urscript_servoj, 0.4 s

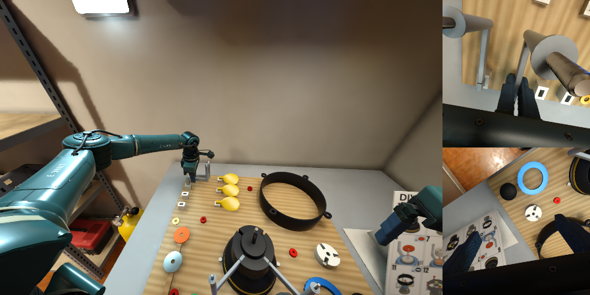R joints 136 63 -123 125 -69 86 -124, 352 -261 293, 0 0 -100, 0 100 0, 110. L joints 83 46 -101 72 -91 74 -46, 541 333 81, -1 2 -100, -96 -29 0, 7. Torso joints 433. Base. Camera 113 32 582, 79 30 -54, 35 -94 0
servoj([2.3732, 1.0976, -2.1519, 2.1817, -1.2054, 1.5082, -2.1723]) # right
rq_move(0) # right
servoj([1.4498, 0.8058, -1.7667, 1.2627, -1.5838, 1.2935, -0.8029]) # left
rq_move(239) # left
set_torso([0.433])
set_base([0.000, 0.000, 0.0000])

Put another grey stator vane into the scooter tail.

servoj([2.3764, 1.0975, -2.1496, 2.1794, -1.2013, 1.5124, -2.1740]) # right
servoj([1.5940, 0.8223, -1.7768, 1.4797, -1.5513, 1.4023, -0.5062]) # left
rq_move(255) # left
set_torso([0.431])
set_base([0.000, 0.000, -0.0001])
